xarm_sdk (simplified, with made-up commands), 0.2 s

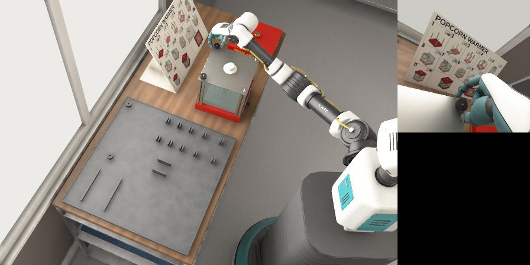R 469 -737 236, 1 -1 -100, 78 -63 2, 10, tips 0 30 125, 31 66 125, 7 45 70, -10 42 62, -22 41 56. Base. Camera 641 518 1583, -6 -51 -86, -100 -1 8
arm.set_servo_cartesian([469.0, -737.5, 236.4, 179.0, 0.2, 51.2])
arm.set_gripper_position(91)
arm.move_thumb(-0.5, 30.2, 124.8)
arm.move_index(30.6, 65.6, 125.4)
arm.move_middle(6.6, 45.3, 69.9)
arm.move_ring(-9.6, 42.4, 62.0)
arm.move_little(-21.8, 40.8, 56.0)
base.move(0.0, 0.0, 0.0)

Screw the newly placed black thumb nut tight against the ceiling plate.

arm.set_servo_cartesian([469.1, -737.4, 236.4, 179.0, 0.2, 51.2])
arm.set_gripper_position(0)
arm.move_thumb(3.5, 40.2, 123.8)
arm.move_index(27.6, 55.6, 123.4)
arm.move_middle(6.6, 45.2, 70.0)
arm.move_ring(-9.7, 42.4, 61.7)
arm.move_little(-21.6, 40.8, 55.6)
base.move(0.1, 0.1, 0.0)
